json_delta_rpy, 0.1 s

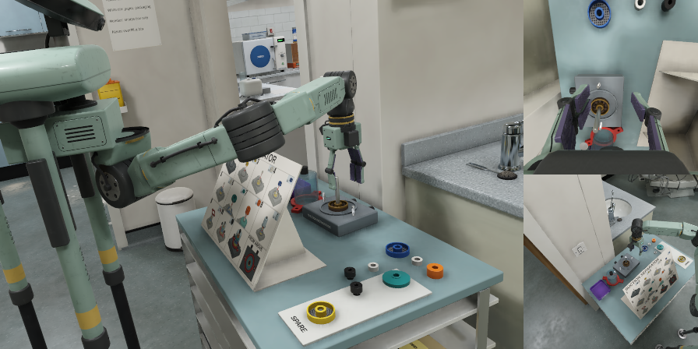R 754 32 157, 0 -1 -100, -96 -28 1, 67. Base. Camera 382 -971 547, 14 94 -32, 97 -19 -12

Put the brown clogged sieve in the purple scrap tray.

{"arm": {"position": {"x": 1.2, "y": 20.8, "z": 2.4}}}
